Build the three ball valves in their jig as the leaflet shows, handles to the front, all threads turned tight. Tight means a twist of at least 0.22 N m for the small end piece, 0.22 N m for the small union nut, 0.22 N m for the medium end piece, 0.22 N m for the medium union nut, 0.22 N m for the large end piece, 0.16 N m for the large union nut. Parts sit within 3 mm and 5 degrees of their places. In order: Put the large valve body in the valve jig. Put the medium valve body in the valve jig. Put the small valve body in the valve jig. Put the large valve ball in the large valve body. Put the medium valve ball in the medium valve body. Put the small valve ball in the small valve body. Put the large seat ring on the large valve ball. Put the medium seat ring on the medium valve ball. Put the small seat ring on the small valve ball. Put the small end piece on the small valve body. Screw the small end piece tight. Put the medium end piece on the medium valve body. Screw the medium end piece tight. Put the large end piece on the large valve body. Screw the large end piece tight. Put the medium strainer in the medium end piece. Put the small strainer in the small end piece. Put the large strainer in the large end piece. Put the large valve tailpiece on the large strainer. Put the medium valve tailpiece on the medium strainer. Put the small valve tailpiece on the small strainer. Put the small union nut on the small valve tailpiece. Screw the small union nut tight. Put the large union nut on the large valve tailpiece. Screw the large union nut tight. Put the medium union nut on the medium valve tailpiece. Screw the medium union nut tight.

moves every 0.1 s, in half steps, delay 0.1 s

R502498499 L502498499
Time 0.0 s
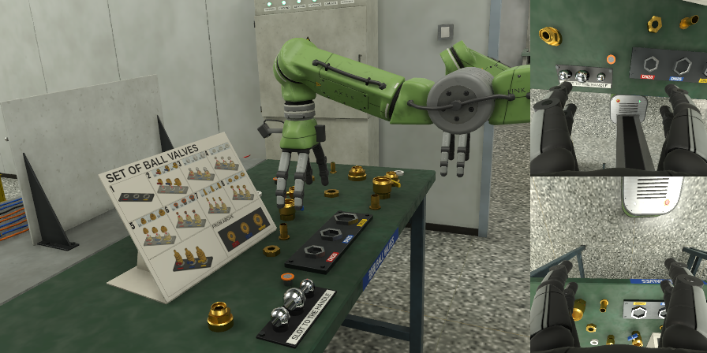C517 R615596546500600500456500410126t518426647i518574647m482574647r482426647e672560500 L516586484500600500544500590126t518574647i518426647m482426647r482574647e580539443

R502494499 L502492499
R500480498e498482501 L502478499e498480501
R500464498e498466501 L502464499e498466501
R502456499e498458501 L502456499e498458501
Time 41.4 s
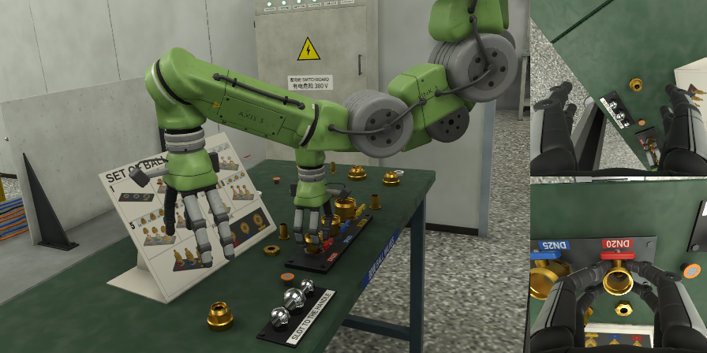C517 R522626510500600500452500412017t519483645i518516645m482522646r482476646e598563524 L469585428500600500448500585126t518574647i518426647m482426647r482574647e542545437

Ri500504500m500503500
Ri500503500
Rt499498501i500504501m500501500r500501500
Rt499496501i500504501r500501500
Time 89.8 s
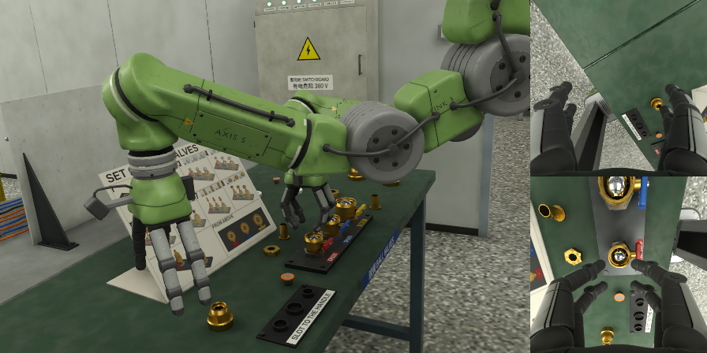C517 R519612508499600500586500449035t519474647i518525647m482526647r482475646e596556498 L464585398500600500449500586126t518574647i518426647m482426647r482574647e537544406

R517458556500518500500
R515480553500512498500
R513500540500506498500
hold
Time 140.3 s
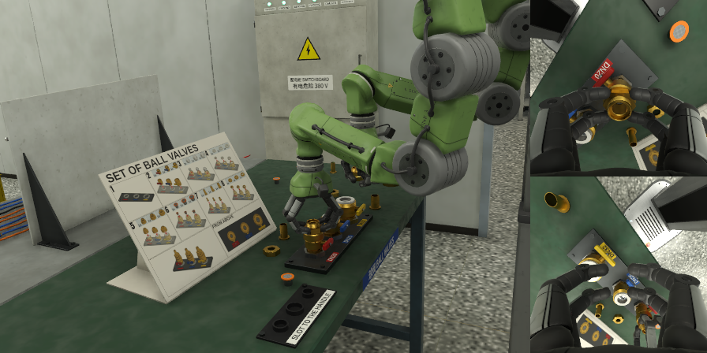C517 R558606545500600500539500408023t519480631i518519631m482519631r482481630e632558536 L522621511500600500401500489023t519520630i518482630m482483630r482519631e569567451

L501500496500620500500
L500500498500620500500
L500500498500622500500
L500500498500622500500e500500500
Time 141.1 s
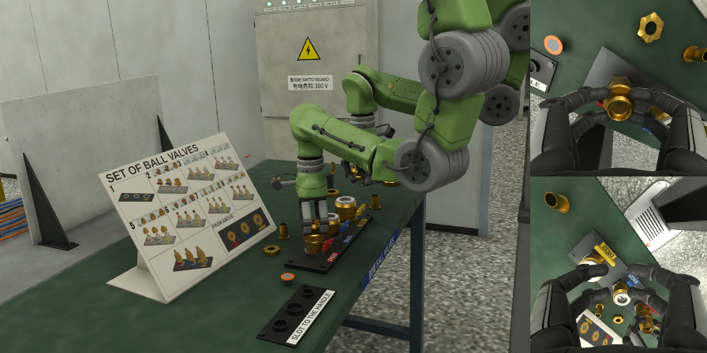C517 R558606545500600500539500408023t519480631i518519631m482519631r482481630e632558536 L522621510500600500508500600022t519520630i518482630m482483630r482519631e569565450

L498498500500620500500
L498498500500622500500
L498498500500614500500
L500498500500582500500
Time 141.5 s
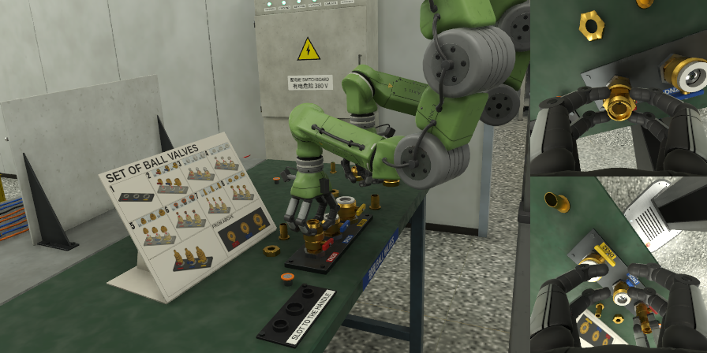C517 R558606545500600500539500408023t519480631i518519631m482519631r482481630e632558536 L521621510500600500582500557022t519520630i518482630m482483630r482519631e569564450

L500498500500544500500
L500498500500518500500
hold
hold
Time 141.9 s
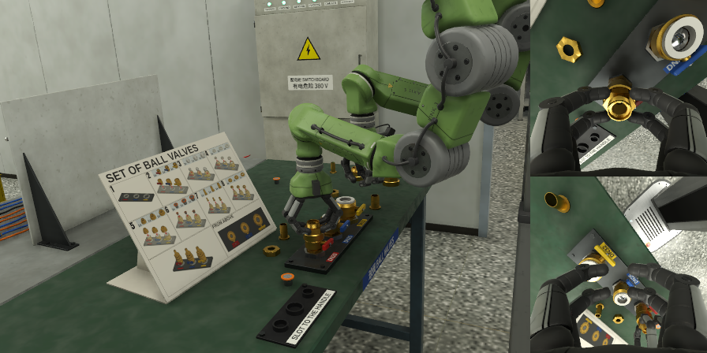C517 R558606545500600500539500408023t519480631i518519631m482519631r482481630e632558536 L521621510500600500598500520022t519520630i518482630m482483630r482519631e569563450

L500500500500498500500t500492496i500515492m500515492r500483490
Lt500497499i500506498m500505498r500494498
L500500498500496500500t500501500i500499500m500499500r500500501
L500500500500490500500t500502500r500501500
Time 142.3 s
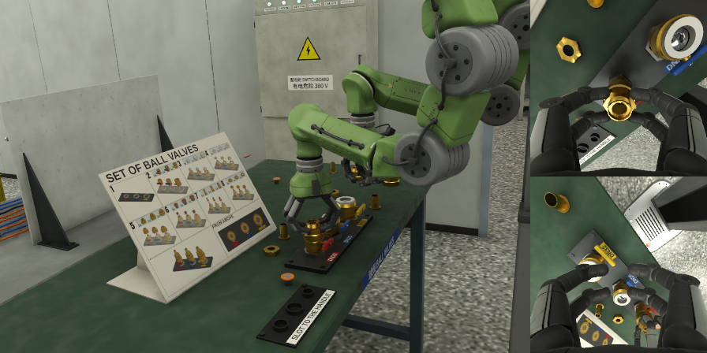C517 R558606545500600500539500408023t519480631i518519631m482519631r482481630e632558536 L521621510500600500598500520023t519521630i518482631m482483630r482519631e569563450

L502500500500472500500t500503500i500497500m500497500r500502500
L502500500500448500500t500503500i500497500m500497500r500503500
L502500500500420500500t500504500i500494500m500493500r500506500
L502498499500400500500t500502501m500493500r500504500
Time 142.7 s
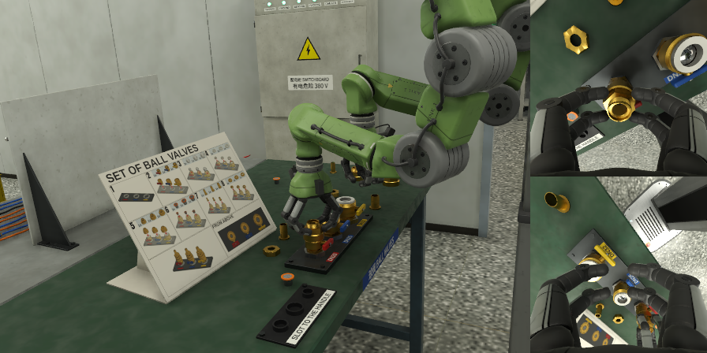C517 R557606545500600500539500408023t519480631i518519631m482519631r482481630e632558536 L521621511500600500588500547028t519524630i518479631m482479631r482522631e569563450

L502498499500390500500
L502498500500386500500m500498500
L502498499500386500500m500501500
L500498498500386500500
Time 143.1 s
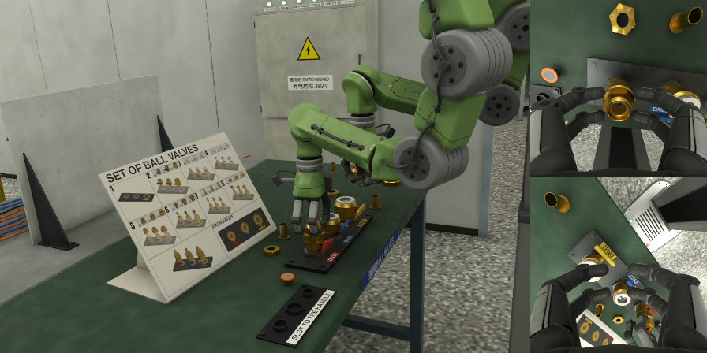C517 R558606545500600500539500408023t519480631i518519631m482519631r482481630e632558536 L522621511500600500528500596034t519525631i518475631m482473631r482525631e569565451

L500500500500386500500
L500500500500386500500
L502498499500386500500
L502498499500388500500
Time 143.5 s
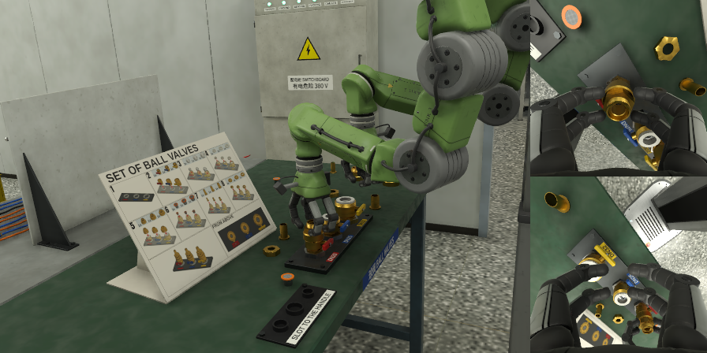C517 R558606545500600500539500408023t519480631i518519631m482519631r482481630e632558536 L521620511500600500447500585034t519525631i518475631m482475631r482525631e569566451

L502500500498388500500
L500500500498386500500
L500498500500386500500
L502500499500386500500
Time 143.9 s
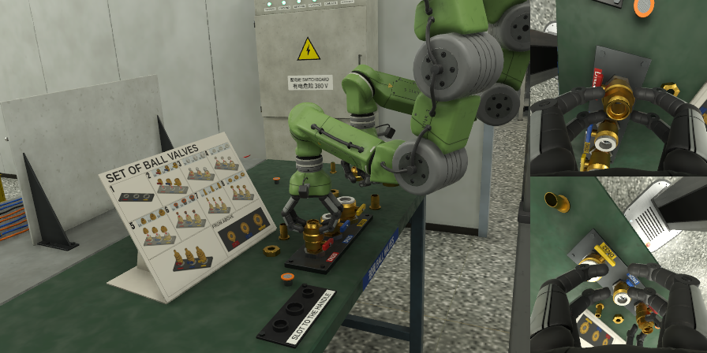C517 R558606545500600500539500408023t519480631i518519631m482519631r482481630e632558536 L521620511500600500402500519034t519525631i518475631m482475631r482525631e569567451

L502500499500386500500
L500500498500386500500
L500500498500388500500
L500498500500388500500
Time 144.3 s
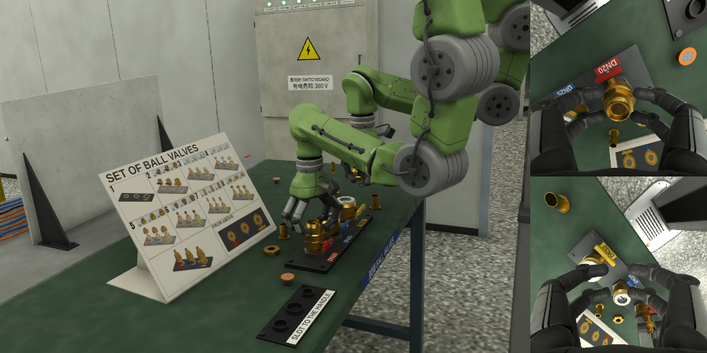C517 R558606545500600500539500408023t519480631i518519631m482519631r482481630e632558536 L521620511500600500420500440034t519525631i518475631m482475631r482525631e569568451

L502498500500386500500
L502500500500386500500
L500500498500386500500
L500498498500386500500
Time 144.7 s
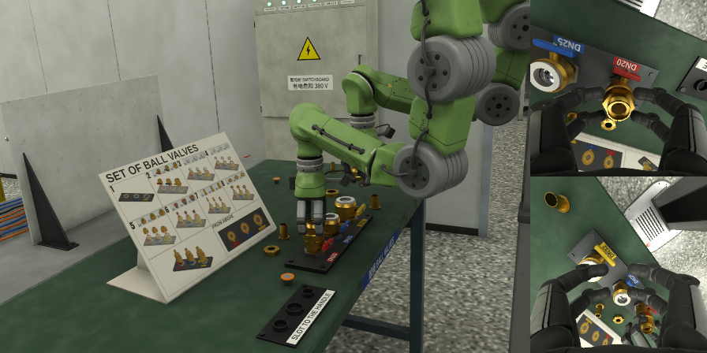C517 R558606545500600500539500408023t519480631i518519631m482519631r482481630e632558536 L522620511500600500490500400034t519525631i518475631m482475631r482525631e569568451

L500498498500386500500
L502500500500394500500
L502500500500434500500
L500500500500476500500
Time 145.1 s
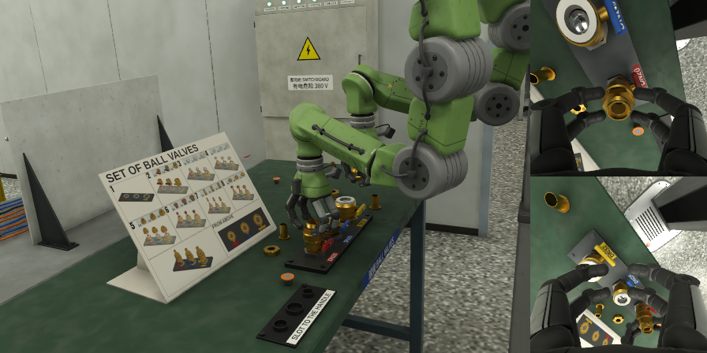C517 R558606545500600500539500408023t519480631i518519631m482519631r482481630e632558536 L522620511500600500563500422034t519525631i518475631m482475631r482525631e569569451

L500500498500496500500
hold
Lt500497500i500503500m500503500r500497499
Lt500491500i500505500m500505500r500494499
Lt500493500m500505500
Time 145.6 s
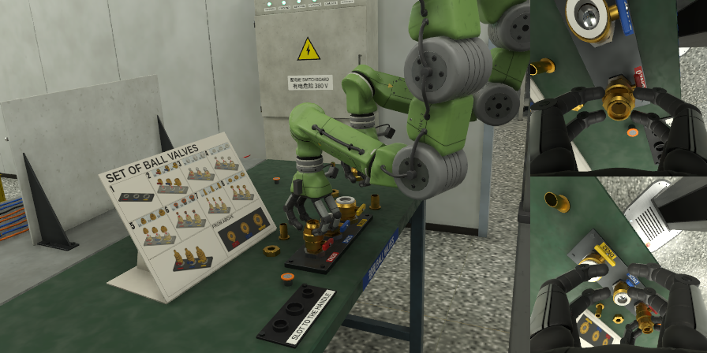C517 R558606545500600500539500408023t519480631i518519631m482519631r482481630e632558536 L521620511500600500566500425033t519525631i518475631m482475631r482525631e569569451

L502498499500502500500t500497500i500505500m500505500r500495500
Lt500504500i500505500m500505500r500495500
L500498500500502500500i500502500m500505500r500495500
L500500500500508500500t500498497i500507496m500507496r500493496
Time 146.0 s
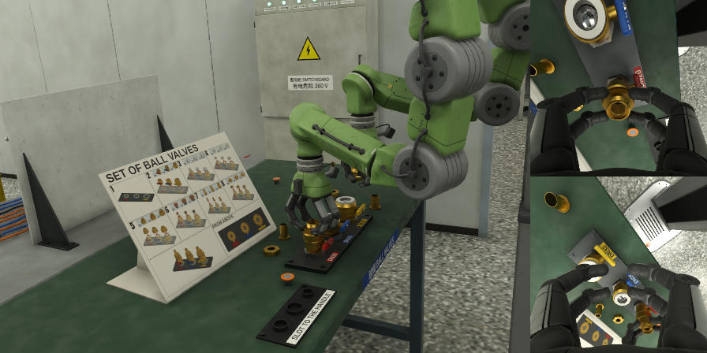C517 R558606545500600500539500408023t519480631i518519631m482519631r482481630e632558536 L522620511500600500566500424023t519520631i518480631m482480631r482519631e569569451

L502500499500532500500t500490495i500514492m500514492r500486492
L502500499500562500500t500486493i500520488m500519487r500480487
L502500499500592500500t500490495i500517490m500517489r500482489
L502500499500610500500t499493497i500515492m500514492r500484492
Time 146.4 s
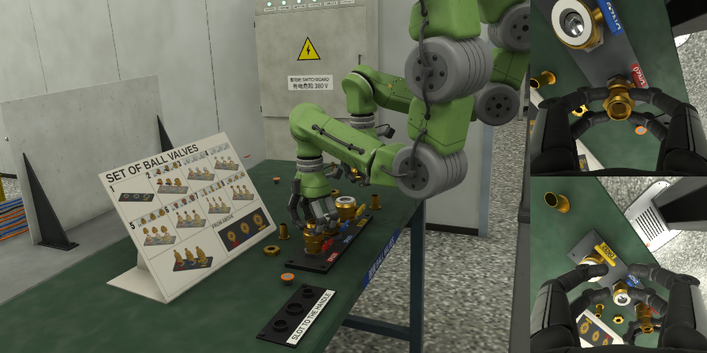C517 R557606545500600500539500408023t519480631i518519631m482519631r482481630e632558536 L521620511500600500546500411022t519519629i518481630m482482631r482519631e569569451

L502498499500618500500t499491495i500517490m500516490r500482490
L500500498500620500500t499490495i500519489m500518489r500481489
L500500498502622500500t500489494m500520488r500480488
L500498498500622500500
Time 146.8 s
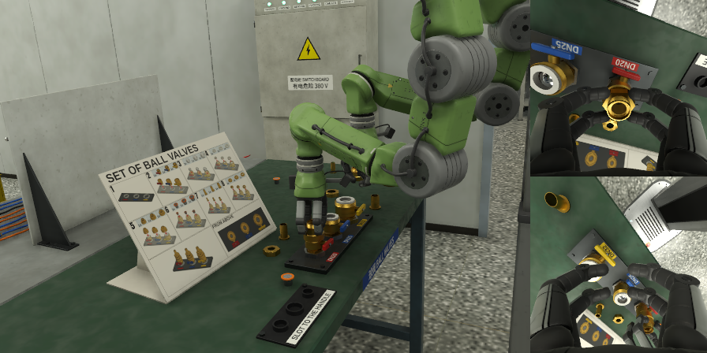C517 R557606546500600500539500408023t519480631i518519631m482519631r482481630e632558536 L521620511500600500465500406022t518520630i518481630m482482631r482519631e569568451

L500498498500620500500
L500500498500620500500
L500500498500620500500
L500500498500620500500
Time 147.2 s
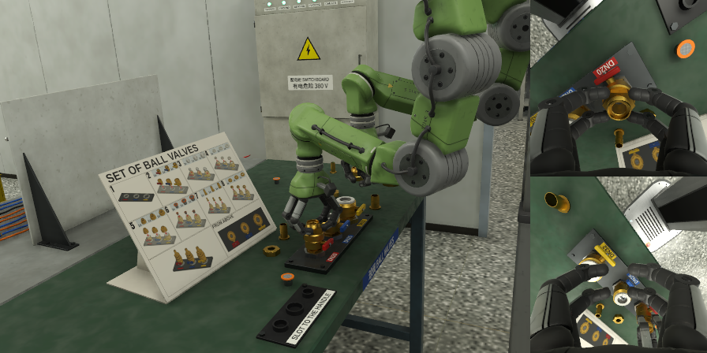C517 R558606546500600500539500408023t519480631i518519631m482519631r482481630e632558536 L522621511500600500406500467022t519519630i518481630m482482631r482519630e569567451

L500500498500620500500e500502500
Re502492500 L500500498500620500500
L500500498500620500500e500498500
L500500498500622500500
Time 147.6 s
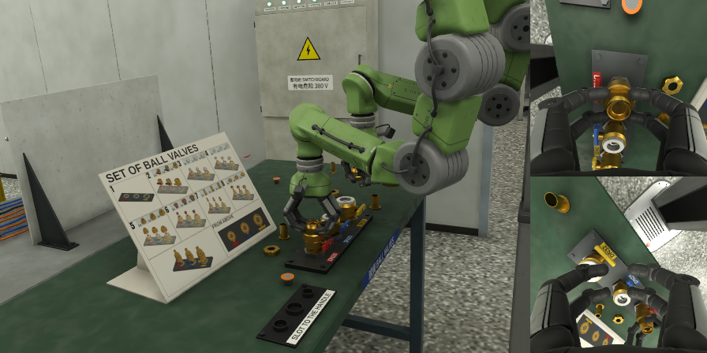C517 R558606546500600500539500408023t519480631i518519631m482519631r482481630e632558536 L522621511500600500414500552022t519519630i518481630m482482631r482519630e569567451

L500498498500622500500
L500500498500620500500
L500500498500620500500
L500498500500620500500
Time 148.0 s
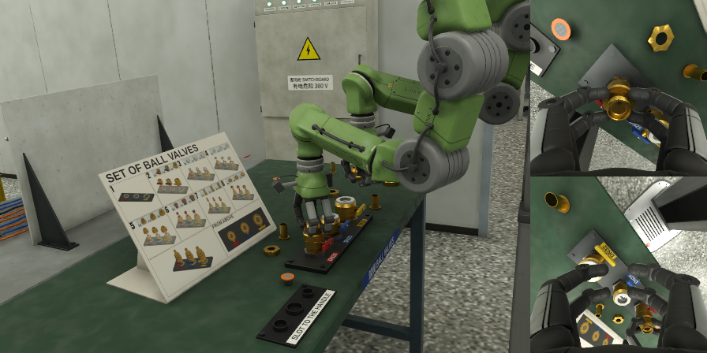C517 R558606546500600500539500408023t519480631i518519631m482519631r482481630e632558536 L522621511500600500485500599022t519519630i518481630m482482631r482519630e569566450

L500498500500620500500
L500500500500620500500
L500500498500622500500
Re500498500 L500498498500614500500e500500502
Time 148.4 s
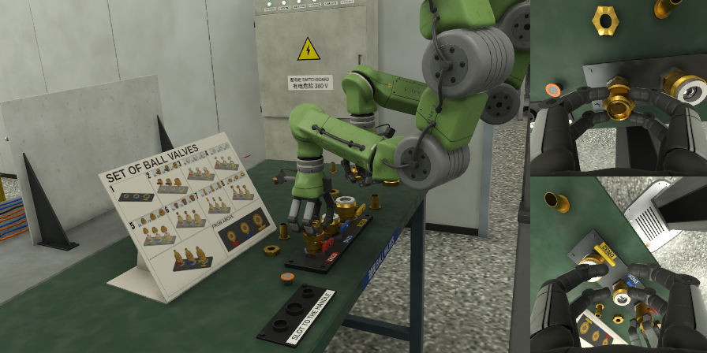C517 R558606545500600500539500408023t519480631i518519631m482519631r482481630e632558536 L522621511500600500567500574022t519519630i518481630m482482631r482519630e569564450

L500498500498582500500
L500498500500548500500
L500498500500520500500
L502498499500506500500
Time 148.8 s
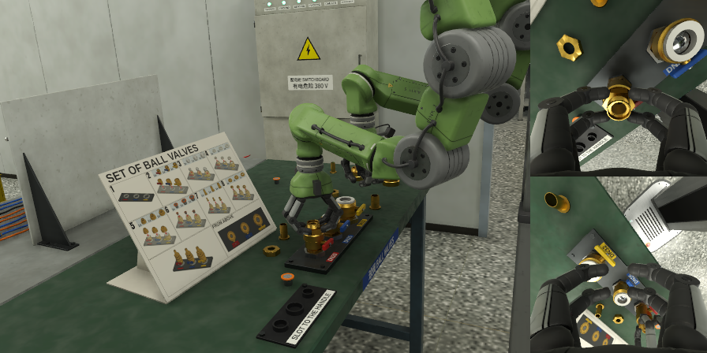C517 R558606546500600500539500408023t519480631i518519631m482519631r482481630e632557536 L522621511500600500598500522022t519519630i518481630m482482631r482519631e569564450

hold
hold
L500498500500498500500t500494497i500511495m500510495r500489495
L500498500500496500500t500499500i500501500m500501500r500499500
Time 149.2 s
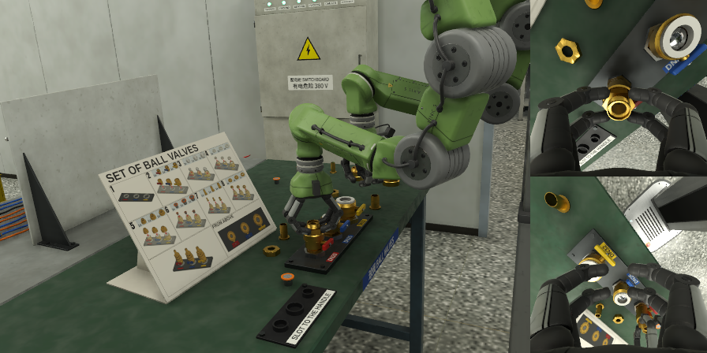C517 R557606545500600500539500408023t519480631i518519631m482519631r482481630e632557536 L522621511500600500598500519022t519519630i518481630m482482631r482519631e569564450

Lt500501500i500499500m500499500r500501500
L502500500500492500500t500502500i500498500m500498500r500502500
L502500499500472500500t500503500i500497500m500497500r500503500
L500500498500448500500t500503500i500497500m500497500r500503500
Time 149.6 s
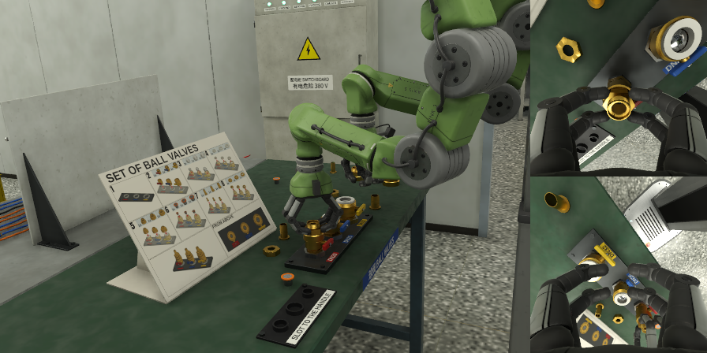C517 R558606545500600500539500408023t519480631i518519631m482519631r482481630e632557536 L522621511500600500597500522024t519520630i518480631m482481631r482520631e569564450

L500500498500420500500t500504500i500495500m500494500r500505500
L500498500500398500500
L502498499500390500500t500502501m500497500
L502500499500388500500
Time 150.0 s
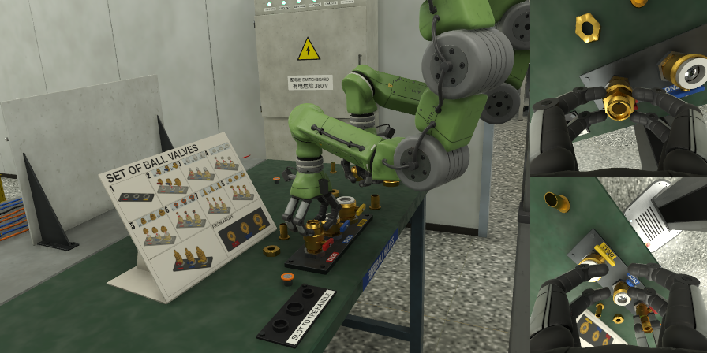C517 R558606545500600500539500408023t519480631i518519631m482519631r482481630e632557536 L521621511500600500572500570032t519525630i518476631m482475631r482524631e569565450

L502500500498386500500
L500500500498386500500
L500500500500386500500
L500500498500386500500
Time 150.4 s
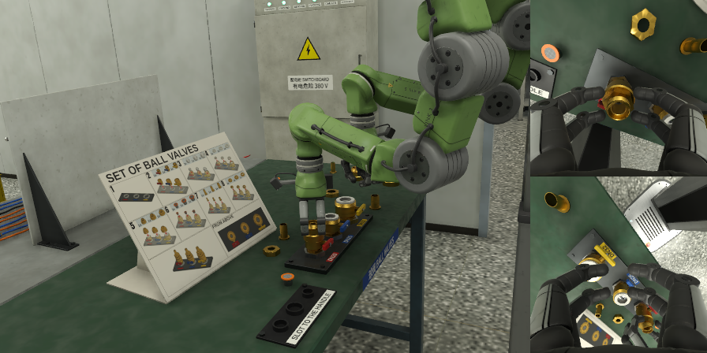C517 R558606545500600500539500408023t519480631i518519631m482519631r482481630e632557536 L522621511500600500497500600035t519526631i518475631m482474631r482526631e569566451

L502498499500386500500
L502498499500386500500
L500500500500388500500
L500500500500388500500
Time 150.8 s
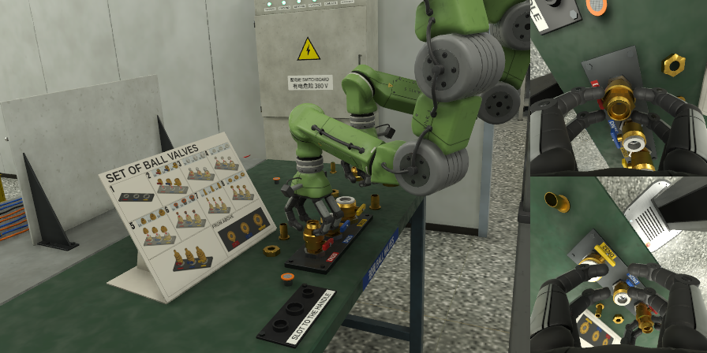C517 R558606545500600500539500408023t519480631i518519631m482519631r482481630e632557536 L522621511500600500424500565035t519526631i518475631m482474631r482526631e569567450

L500500498500386500500
L502498499498386500500
L502498500498386500500
L502500500500386500500
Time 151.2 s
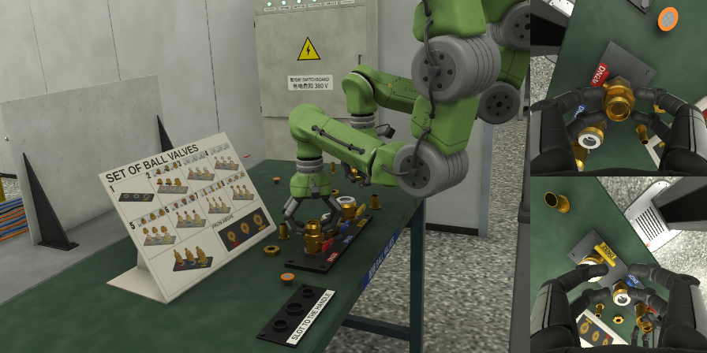C517 R558606545500600500539500408023t519480631i518519631m482519631r482481630e632557536 L522621511500600500401500488035t519526631i518475631m482474631r482526631e569568451

L500500500500386500500
L500500498500388500500
L500498498500388500500
L500498498500386500500
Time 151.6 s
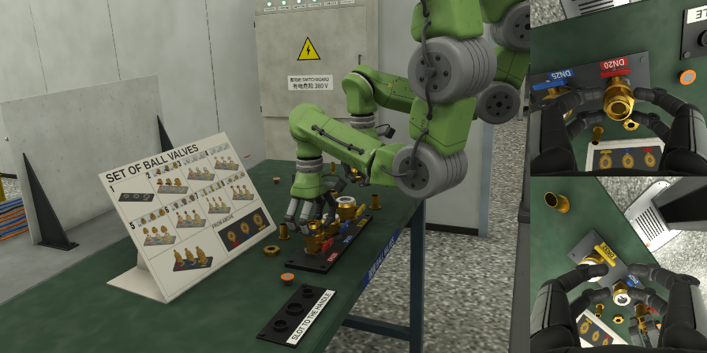C517 R558606545500600500539500408023t519480631i518519631m482519631r482481630e632557536 L522621511500600500442500419035t519526631i518475631m482474631r482526631e569569451

L502500499500386500500
L502500500500386500500
L502500500500386500500
L500500498500394500500
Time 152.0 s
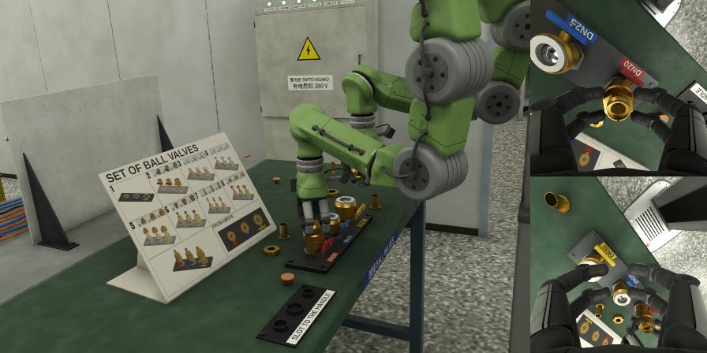C517 R558606545500600500539500408023t519480631i518519631m482519631r482481630e632557536 L522621511500600500521500402035t519526631i518475631m482474631r482526631e569569451

L500498498500434500500
L500498498500474500500
hold
hold
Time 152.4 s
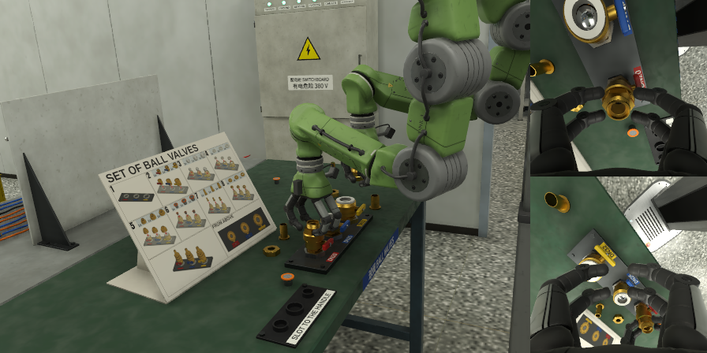C517 R558606545500600500539500408023t519480631i518519631m482519631r482481630e632557536 L522621511500600500566500425035t519526631i518475631m482474631r482526631e569569451

Lt500495500i500503500m500503500r500497500
L502500500500502502500t500493500i500509500m500506500r500491500
Li500505500r500495500
L500498498500502500500i500505500m500506500r500495500
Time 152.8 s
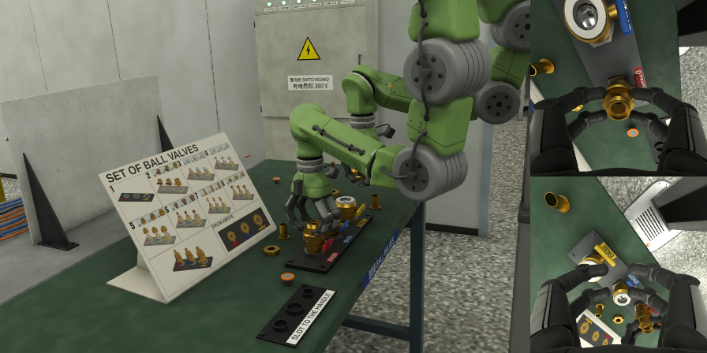C517 R558606545500600500539500408023t519480631i518519631m482519631r482481630e632557536 L522621511499600500566500425025t519520631i518479631m482478631r482521631e569569451

L500498498i500501500m500506500r500495500
L500500498500508500500t500503499i500502499m500501499r500498499
L500500500500534500500t500498497i500509495m500508495r500492495
L502500500500564500500t500494496i500515492m500514492r500486492
